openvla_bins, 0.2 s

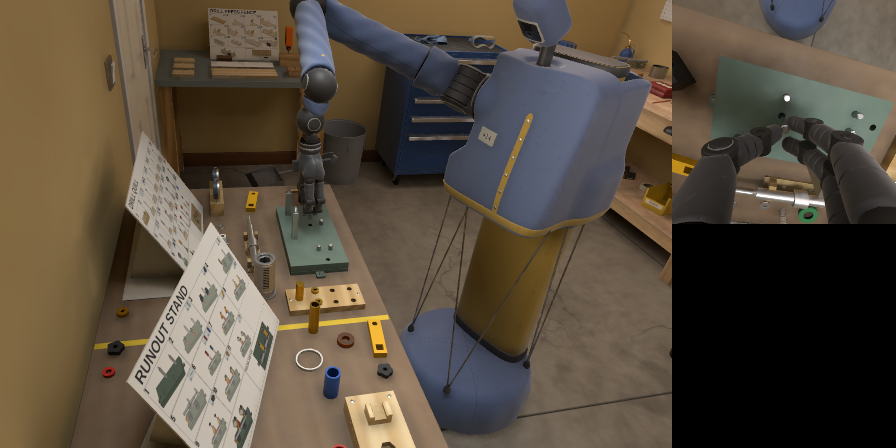R -80 -49 1466, -5 87 50, 40 47 -79, 2, tips 0 -14 176, 15 13 178, -15 8 177. Base. Camera 845, 8 -84 -53

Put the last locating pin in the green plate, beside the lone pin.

127 132 131 128 128 128 0 128 128 128 128 128 128 128 128 128 128 128 128
